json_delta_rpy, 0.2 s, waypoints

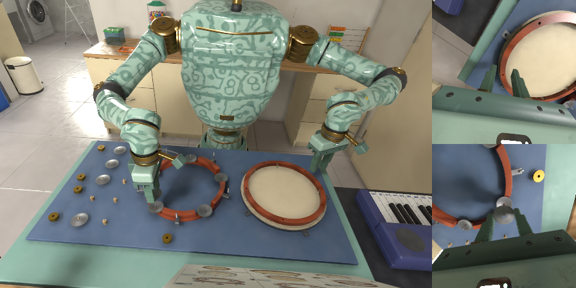R 577 -196 98, 0 0 -100, 100 3 0, 41. L 430 296 97, 0 1 -100, 42 -91 0, 32. Base. Camera 991 -29 603, -78 -1 -62, -5 100 5

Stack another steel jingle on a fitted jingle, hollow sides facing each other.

{"right": {"position": {"x": 0.0, "y": -0.1, "z": -16.4}, "grip": 0.28}, "left": {"position": {"x": -0.1, "y": -0.1, "z": 0.1}}, "base": {"forward": 0.1, "left": 0.0, "turn_left": 0.0}}
